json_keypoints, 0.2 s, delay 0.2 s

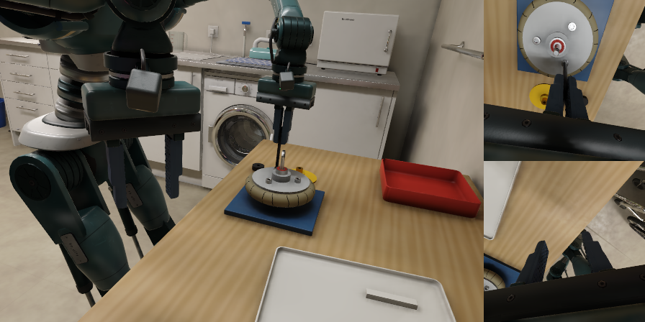R 307 -410 182, 0 0 -100, -77 -64 1, 49. L 440 -39 144, -1 -1 -100, -98 22 0, 5. Base. Camera 463 -737 371, -14 91 -38, 98 17 6
{"right": {"points": [307.5, -409.9, 302.4, 333.5, -388.4, 182.2, 280.5, -432.1, 182.5]}, "left": {"points": [440.8, -38.2, 263.7, 427.7, -36.3, 143.7, 452.4, -41.8, 143.6]}, "base": [0.0, 0.0, 0.000]}

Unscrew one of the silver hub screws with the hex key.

{"left": {"points": [442.5, -39.5, 270.0, 433.5, -34.2, 150.1, 449.6, -46.2, 150.0]}, "base": [0.1, 0.0, 0.000]}
